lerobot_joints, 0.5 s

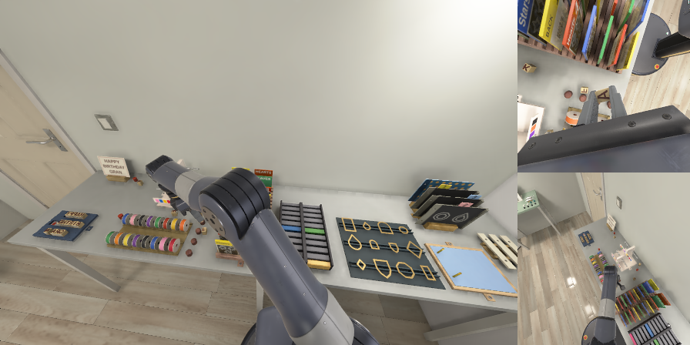R joints -56 52 50 -8 94 114, 385 421 188, -3 -30 -95, -84 -51 19, 21. Torso joints 495. Base. Camera 25 164 729, 76 7 -65, 10 -100 0
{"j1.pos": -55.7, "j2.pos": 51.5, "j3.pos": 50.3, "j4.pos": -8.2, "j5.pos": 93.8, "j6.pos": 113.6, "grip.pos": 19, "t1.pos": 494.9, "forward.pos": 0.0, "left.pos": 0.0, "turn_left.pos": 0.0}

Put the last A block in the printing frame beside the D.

{"j1.pos": -63.5, "j2.pos": 66.1, "j3.pos": 34.1, "j4.pos": -9.1, "j5.pos": 100.1, "j6.pos": 147.4, "grip.pos": 0, "t1.pos": 494.9, "forward.pos": 0.0, "left.pos": 0.0, "turn_left.pos": 0.0}
